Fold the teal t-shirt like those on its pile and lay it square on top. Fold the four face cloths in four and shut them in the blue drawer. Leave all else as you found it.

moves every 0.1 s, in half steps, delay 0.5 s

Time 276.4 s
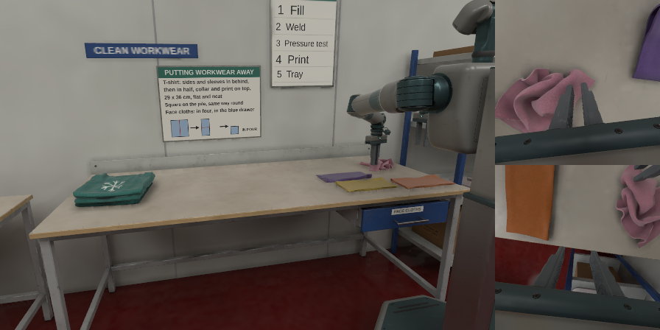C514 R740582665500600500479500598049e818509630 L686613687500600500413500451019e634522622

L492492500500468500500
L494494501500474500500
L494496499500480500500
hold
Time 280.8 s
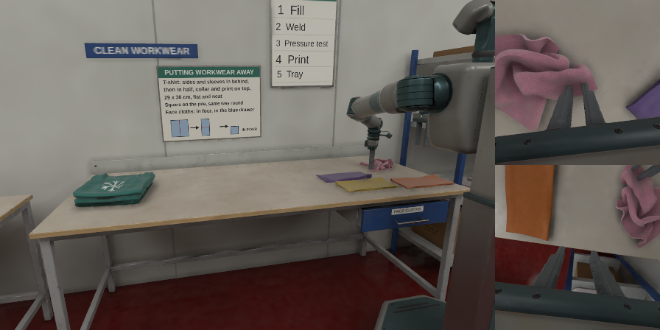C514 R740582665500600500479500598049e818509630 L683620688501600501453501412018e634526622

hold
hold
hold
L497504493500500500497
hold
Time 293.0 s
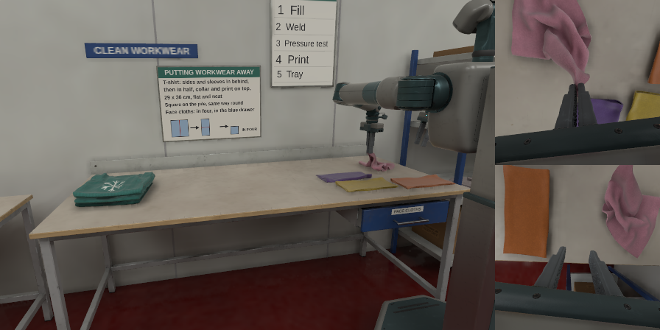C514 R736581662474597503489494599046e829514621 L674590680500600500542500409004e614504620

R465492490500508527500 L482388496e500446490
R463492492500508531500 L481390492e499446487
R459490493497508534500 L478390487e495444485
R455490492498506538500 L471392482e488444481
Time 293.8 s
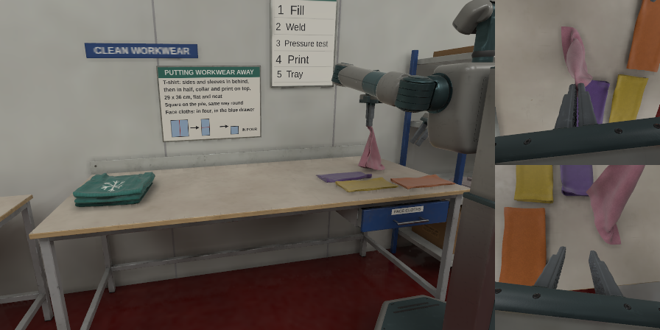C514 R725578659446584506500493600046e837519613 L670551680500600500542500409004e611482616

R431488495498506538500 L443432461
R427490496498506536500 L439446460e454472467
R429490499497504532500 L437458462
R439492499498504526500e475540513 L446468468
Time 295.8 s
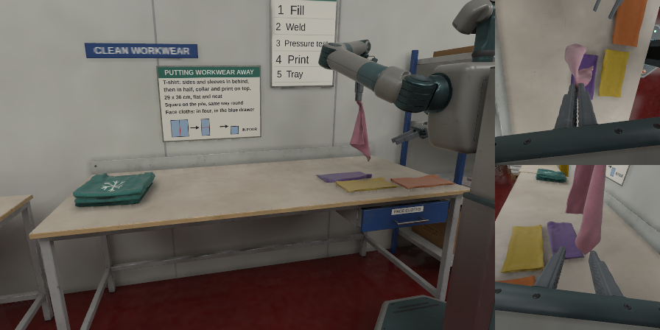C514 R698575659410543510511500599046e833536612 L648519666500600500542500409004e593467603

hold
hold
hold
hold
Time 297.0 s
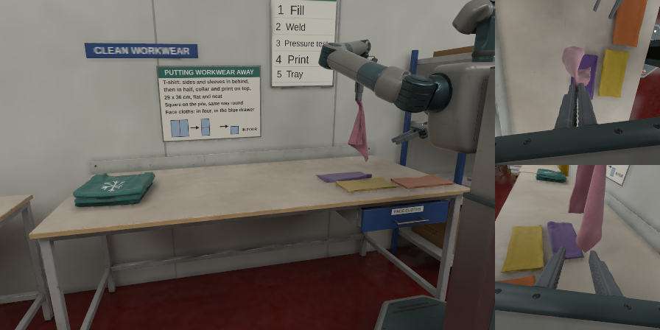C514 R698575659410543510511500599046e833536612 L648519666500600500542500409004e593467603

hold
hold
hold
hold
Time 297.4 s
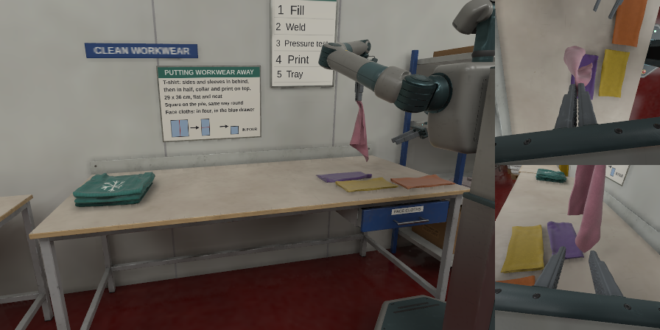C514 R698575659410543510511500599046e833536612 L648519666500600500542500409004e593467603

hold
hold
hold
hold
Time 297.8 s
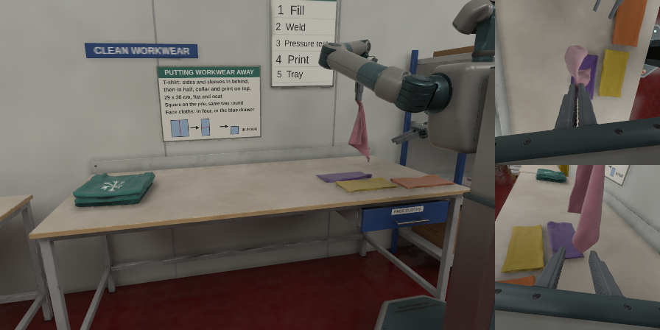C514 R698575659410543510511500599046e833536612 L648519666500600500542500409004e593467603

hold
hold
hold
hold
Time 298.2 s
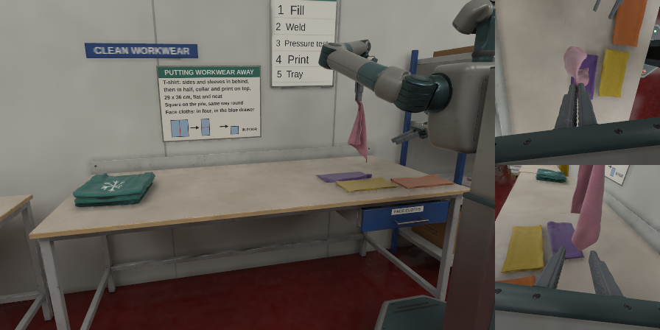C514 R698575659410543510511500599046e833536612 L648519666500600500542500409004e593467603

hold
hold
hold
hold
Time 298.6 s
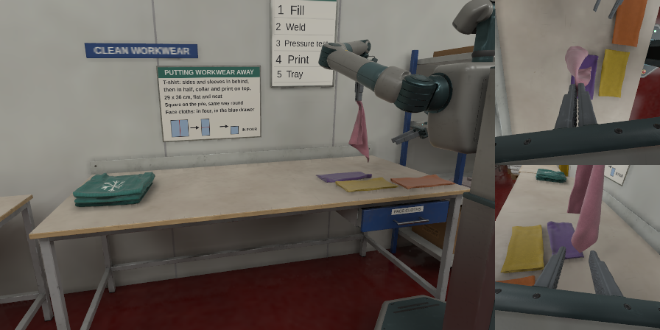C514 R698575659410543510511500599046e833536612 L648519666500600500542500409004e593467603

hold
hold
hold
hold
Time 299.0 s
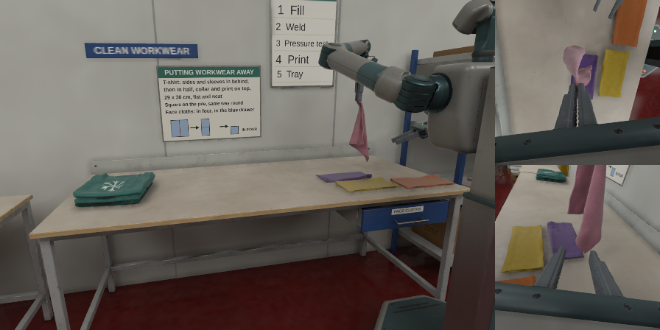C514 R698575659410543510511500599046e833536612 L648519666500600500542500409004e593467603

hold
hold
hold
hold
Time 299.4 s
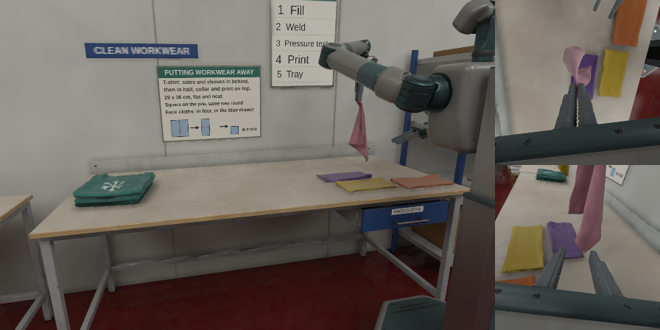C514 R698575659410543510511500599046e833536612 L648519666500600500542500409004e593467603

hold
hold
hold
hold
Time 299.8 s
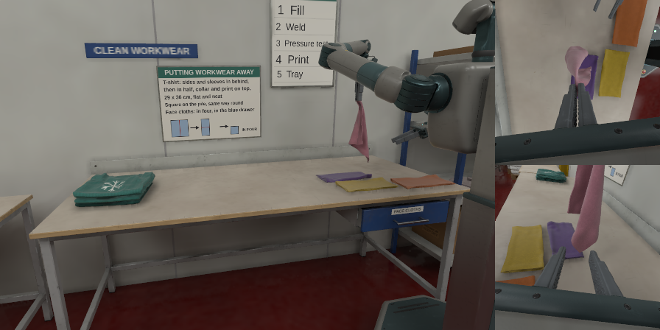C514 R698575659410543510511500599046e833536612 L648519666500600500542500409004e593467603

hold
hold
hold
hold
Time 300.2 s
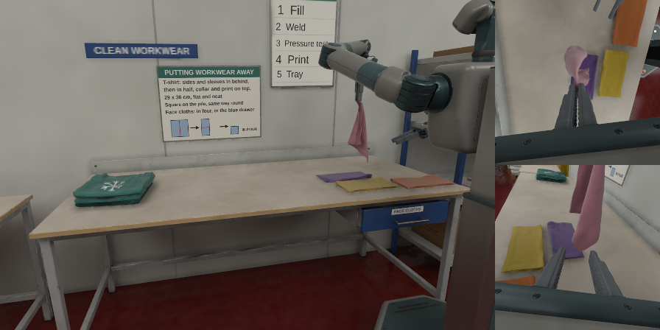C514 R698575659410543510511500599046e833536612 L648519666500600500542500409004e593467603

hold
hold
hold
hold
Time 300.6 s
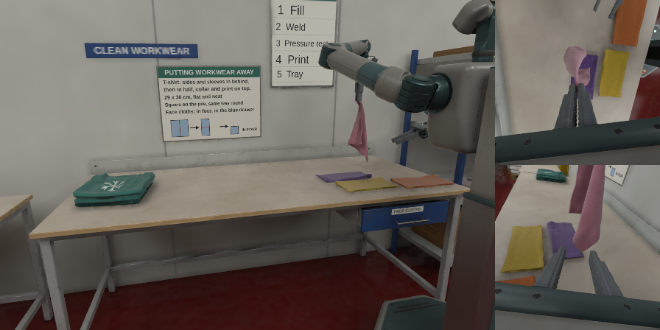C514 R698575659410543510511500599046e833536612 L648519666500600500542500409004e593467603

hold
hold
hold
hold
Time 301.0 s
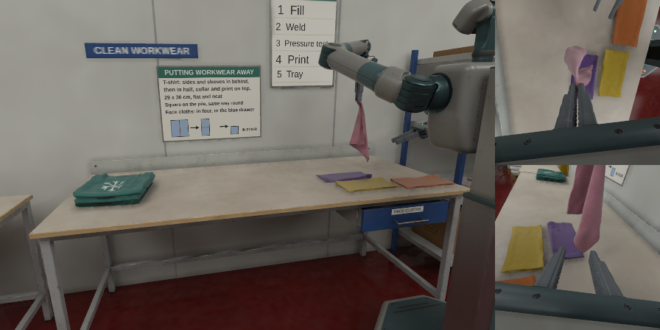C514 R698575659410543510511500599046e833536612 L648519666500600500542500409004e593467603

hold
hold
hold
hold
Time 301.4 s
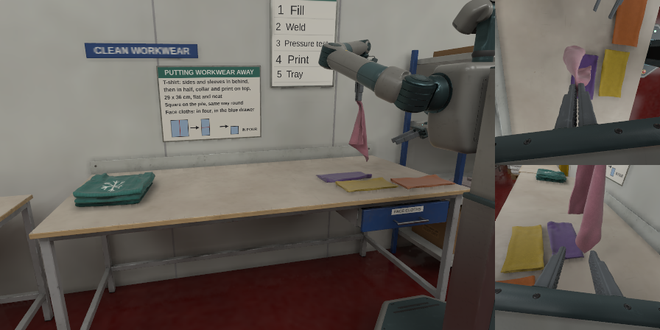C514 R698575659410543510511500599046e833536612 L648519666500600500542500409004e593467603

hold
hold
hold
hold
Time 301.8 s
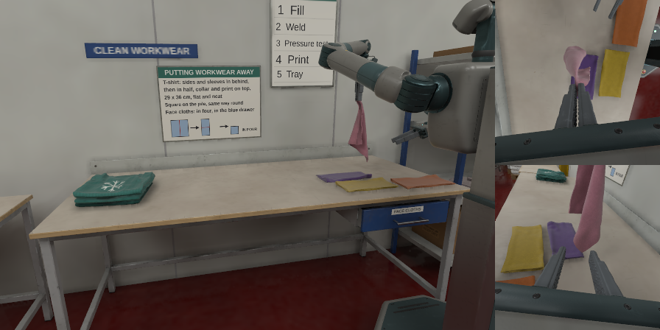C514 R698575659410543510511500599046e833536612 L648519666500600500542500409004e593467603

R493496496500502500500 L498498498502498500500
R487496495 L498498498502494500500
R477494493500504500500 L497498497500488500500
R469492491500506500497 L497498495500484500500
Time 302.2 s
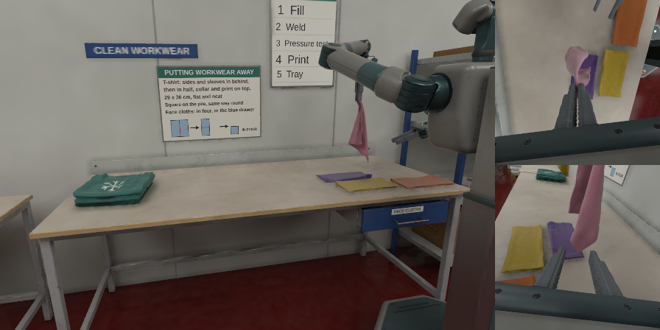C514 R698575659410543510511500599046e833536612 L648519666500600500542500409004e593467603

R461490490500508500500 L497498495500480500500
R455488488500508500500 L498498498500478500500
R454488486502508500500 L498496498500476500500
R452488486502508500500 L498496498500474500505
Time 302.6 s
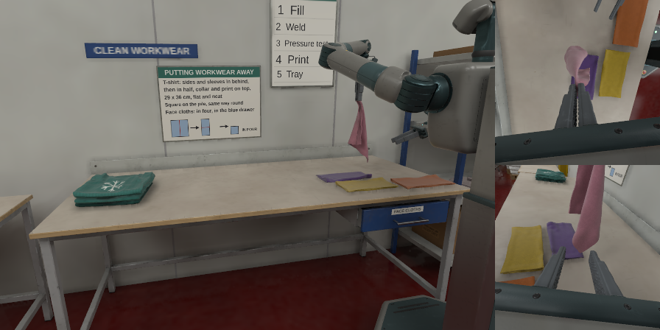C514 R697575659410543511512500599046e833536613 L648519666500600500544500410004e593467603

R452490486500508500500 L499496496500474500500
R452488487500510500496 L499498496500474500500
R452488487500510500500 L498498498500474498500
R452488487500510500500 L498498498500474498500e504494499
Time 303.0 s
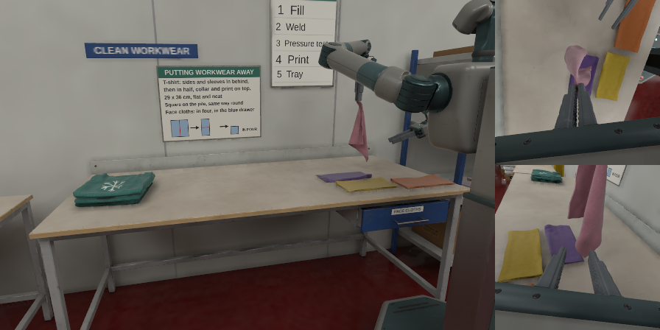C514 R691573657411542515516501599043e829534616 L648519666500600500554500416004e593466603

R454488488500510500500 L498496498500474500500
R454488488502508500500 L499496496502476500500
R457488489502508500500 L499496496502478500500
R461490490502508500497 L499498496502480500500
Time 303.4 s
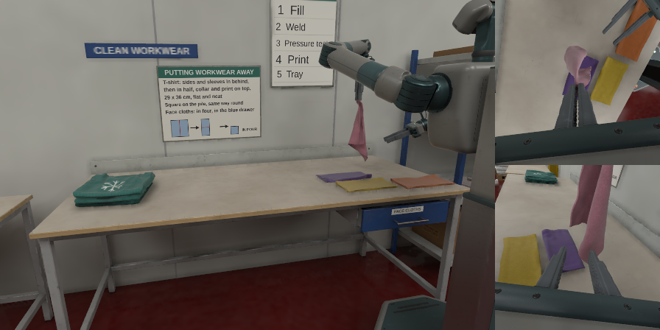C514 R683572656411542519521500598039e823540619 L648519666500600500566500425004e593466602

R469492491 L498498498500484500500
R477494493500504500500 L498498498500488500500
L500498498500492500500
R495498497500502500500
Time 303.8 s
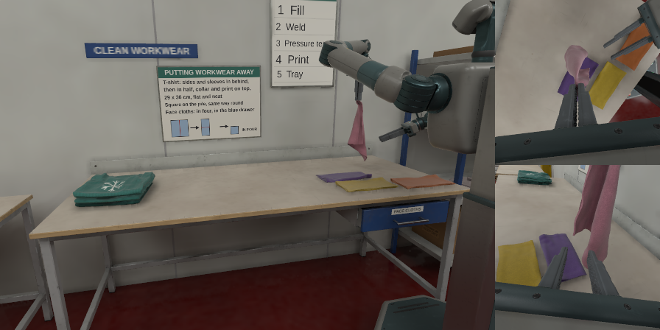C514 R675570654413543524526500597039e816547621 L648519666500600500576500435004e593464602

hold
R499498496
hold
hold
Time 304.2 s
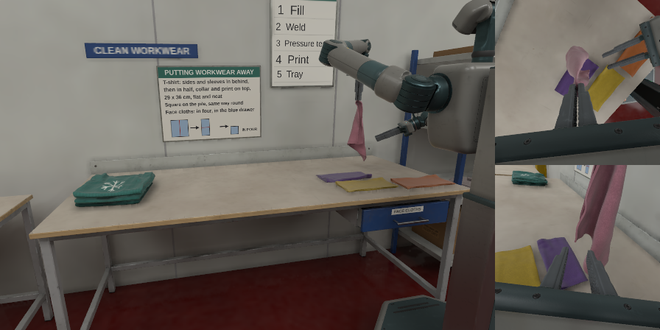C514 R670569653413542527529500596036e812551623 L648519666500600500582500443004e593464602

hold
hold
hold
hold
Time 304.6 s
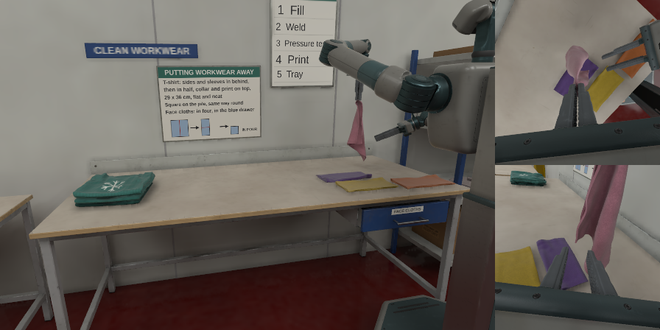C514 R670569653414542527530500595036e811552622 L648519666500600500583501444004e593464602

hold
hold
hold
hold
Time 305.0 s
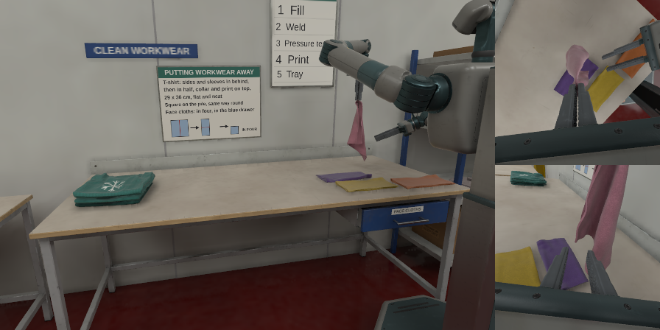C514 R670569653414542527530500595036e811552622 L648519666500600500583501444004e593464602

hold
hold
hold
hold
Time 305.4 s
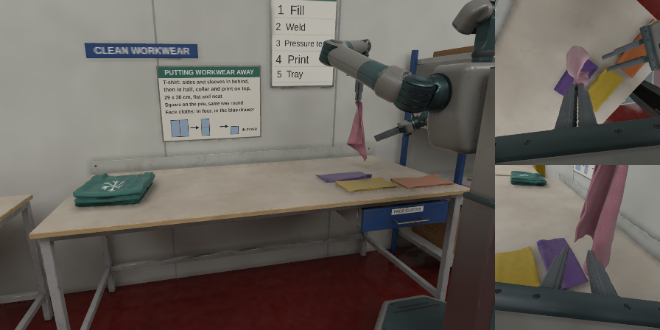C514 R670569653414542527530500595036e811552622 L648519666500600500583501444004e593464602

R498498498
R492500498500502502500
R484502499e485508505
R474504498500504502500e472518506
R463506500502506502500e462528506
R454508502501508504500
R448510505501508504500
R445510509501508504500
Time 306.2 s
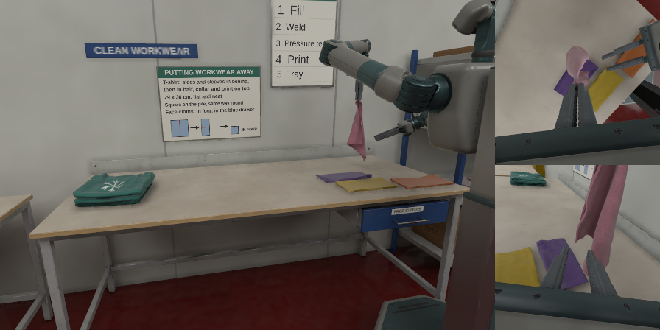C514 R669569653413542528530500595036e810553622 L648519666500600500583501444004e593464602

R445510511503506505500
R448508513
R454506515502504502500
R464504513502504502500
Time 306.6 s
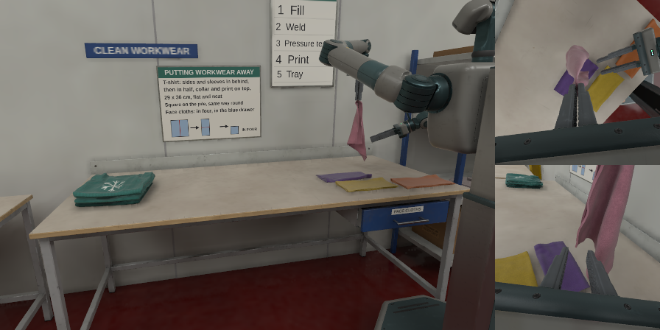C514 R662571654414540531534501594036e803558623 L648519666500600500583501444004e593464602

R476504509
R487502505
R494498501
hold
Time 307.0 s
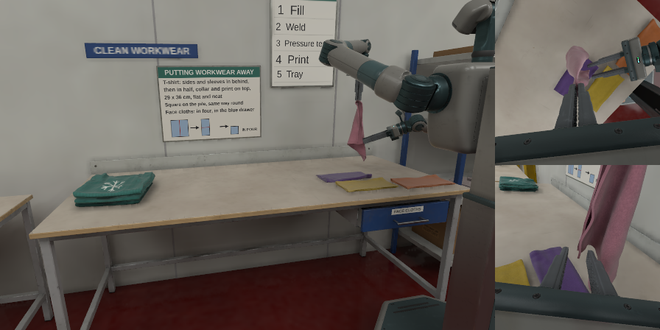C514 R653573657414538534536500593036e794564624 L648519666500600500583501444004e593464602

hold
hold
hold
hold
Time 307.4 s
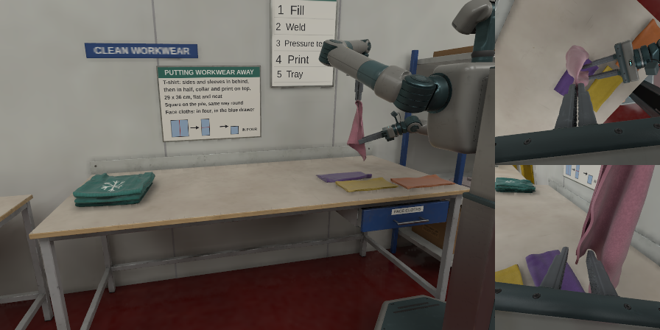C514 R650574658414537535538500593036e790566624 L648519666500600500583501444004e593464602

R502498498
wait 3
R500498498500500500495
hold
R500498498500500500495
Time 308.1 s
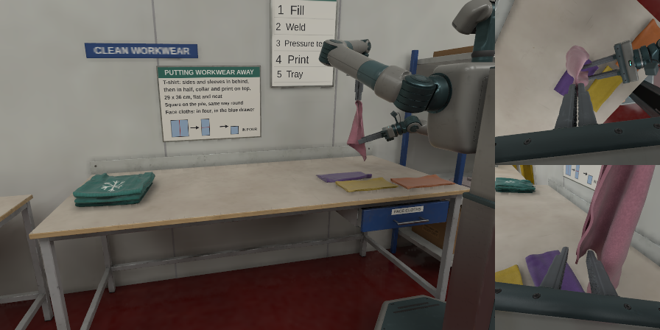C514 R650573658414537535538500593036e790566624 L648519666500600500583501444004e593464602

hold
R500498498500500500495
hold
R500498498500500500495
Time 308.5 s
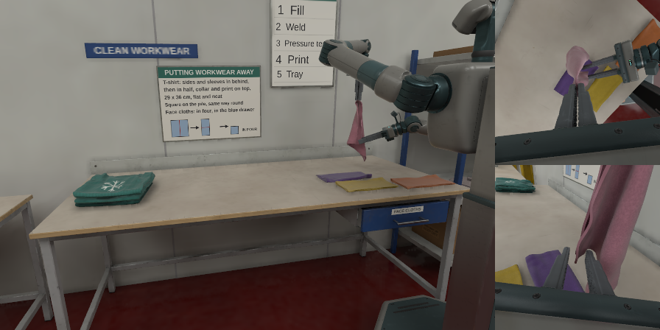C514 R650573658414537535538500593031e790566624 L648519666500600500583501444004e593464602

hold
R501498496500500500495
hold
R498498498500500500497
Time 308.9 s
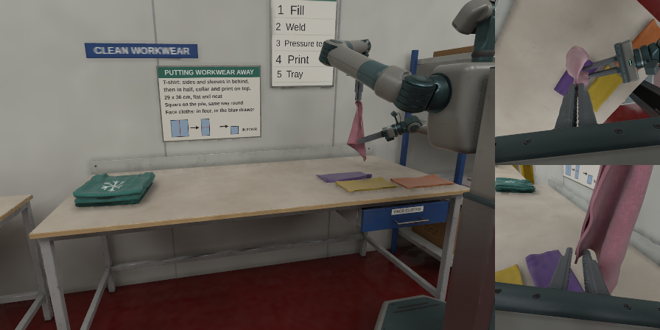C514 R650573658414537535538500593021e790565624 L648519666500600500583501444004e593464602

hold
R498498498500500500497
hold
hold
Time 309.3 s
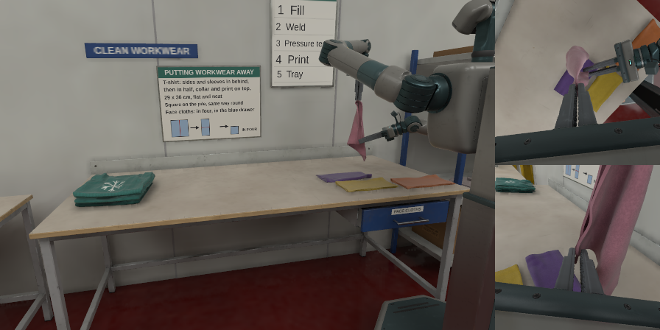C514 R650573658414537535538501593011e791565624 L648519666500600500583501444004e593464602

hold
hold
R500498498502500500505
hold
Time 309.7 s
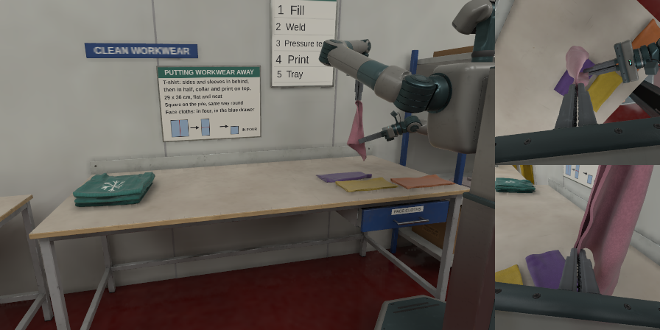C514 R650573658414537535538501593003e790565624 L648519666500600500583501444004e593464602

hold
hold
hold
hold
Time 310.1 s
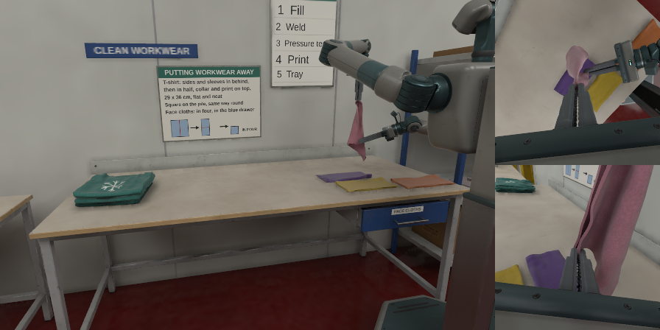C514 R650573658414537535538500593003e790566624 L648519666500600500583501444004e593464602

hold
hold
R512498501501500496500 L500498498
R526494504502498492500 L502498500502500498500
R547490508503498488500 L505498503
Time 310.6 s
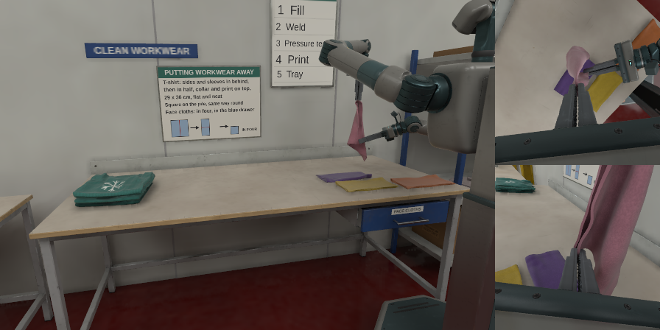C514 R650573658414537535538500593003e790566624 L648519666500600500583501444004e593464602

R563486514504496482500 L509500506505500497500
R577484521505494478500 L512502511507500497500
R586480527505494475500 L515504514507500497500
R591478532504492472500 L515506517509500498500
R593476532504492470500e562392515 L516506520509500498500
R590476536506494471500e553396511 L516508520509500498500
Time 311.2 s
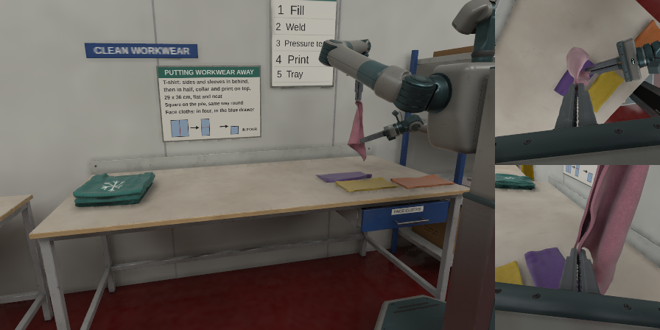C514 R655573659415540535537497593003e796560626 L648519667500600501583500444004e593464602

R588474537511494470500 L518508522509500496500
R587472541513494468500 L520510523511500496500
R586468545515494467500 L521514527511500496500
R584468549516494465500 L522516529511500496500
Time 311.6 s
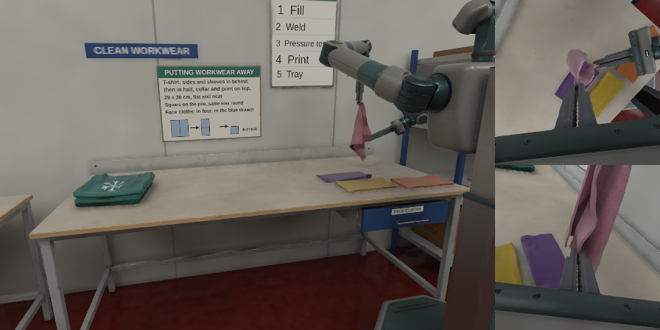C514 R669570664421551533533490594003e807544629 L651520670502600505583502444004e594465603

R580466554518494465500 L524520532511500496500
R578466558518494465500 L523520534513498497500
R573466559518494465500 L525522534513498497500e517514514
R567466561518496465500 L525522536513500497500e517516514
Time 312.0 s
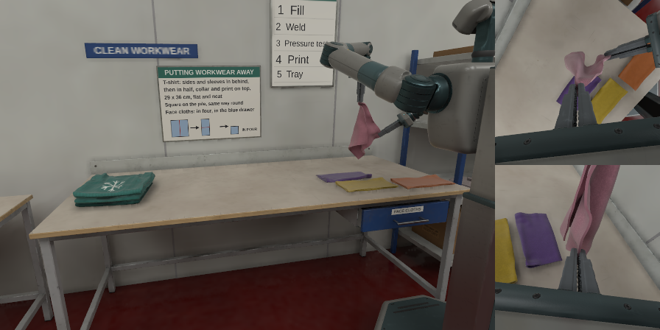C514 R685566671430563534526479594003e815529629 L654522674504599511583503444004e595466604

R562468565518498463500 L525524536513500495500e519518518
R557468568516498463500 L525528538513500495500
R554468571516498463500 L524532540513500495500
R551468575516498463500 L526534542513500495500
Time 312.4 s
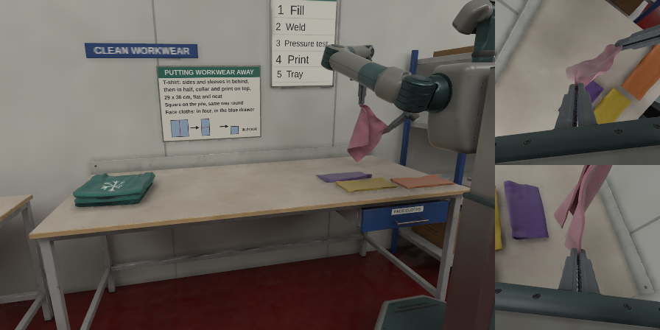C514 R699560680442572538517465592003e818518628 L658525680505598517583505444004e597469606

R549470576516498465500 L527536547513500497500
R549470578516498465500e465462519 L527540553515500495500
R547470578516500465500e463460519 L527542557517500496500
R544472573515500468500 L524546558517500496500
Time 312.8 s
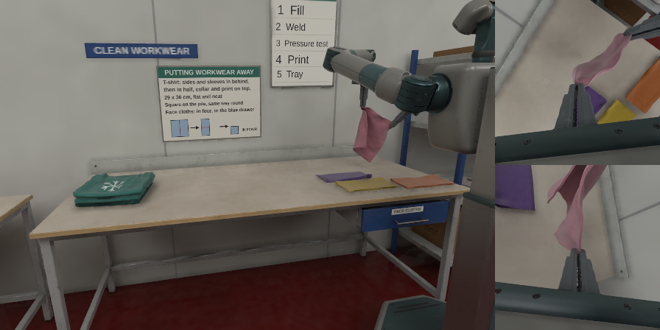C514 R710555692457579544507454589003e816510630 L663530686508597523583507445004e600472608

R537472565512500472500 L523544556515500495500
R528478551509500477500 L517538547513500495500
R521484537508500483500 L512528537511500496500
R510488521 L508516520
